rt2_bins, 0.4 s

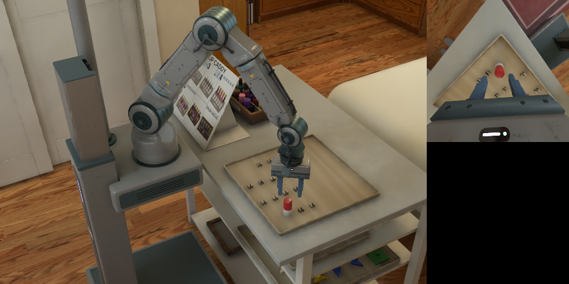R 368 -350 98, 0 0 -100, -79 61 0, 47. Camera -311 -1345 1161, 33 74 -59, 90 -44 -5

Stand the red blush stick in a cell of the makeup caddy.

0 125 130 118 128 128 128 146
